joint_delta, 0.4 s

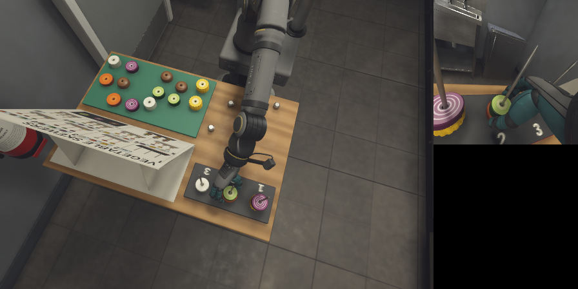R joints -18 41 -10 77 -20 24 72, 674 97 48, 24 31 -92, 80 -60 0, 49, tips 13 7 105, 18 70 106, 3 69 106. Torso joints 448. Base. Camera 771 81 690, -33 -10 -94, -32 95 1

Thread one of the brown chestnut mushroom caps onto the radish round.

R506471508507505521484506t499498500i500503500m500505500 B500500500
